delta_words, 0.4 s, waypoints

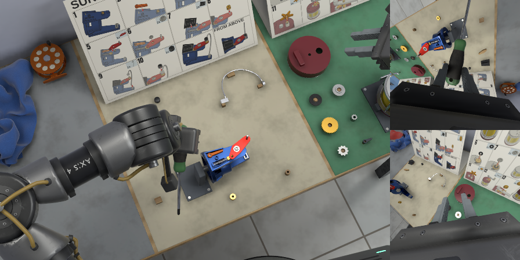R 339 1159 577, -65 71 28, 40 0 91, 30. L -42 1145 352, 17 95 25, -98 14 15, 33. Base. Camera 1372, -1 95 31, 100 1 0

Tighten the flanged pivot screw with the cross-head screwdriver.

R right 0 L right 48 up 63 away 6 tipaway 19 cw 22 tipright 5 close 32 B500500500
